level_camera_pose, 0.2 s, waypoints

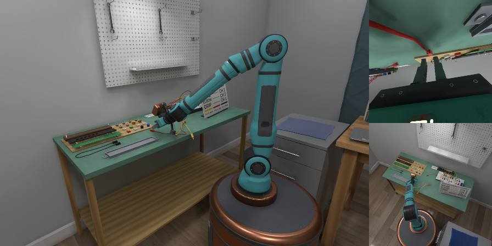R -189 464 1226, -67 55 50, -59 0 -81, 19. Base. Camera 1252, -1 34 94, 100 2 0
R453616556433555550441500419019 B500500500

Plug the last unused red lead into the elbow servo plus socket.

R452618557434555551439500421024
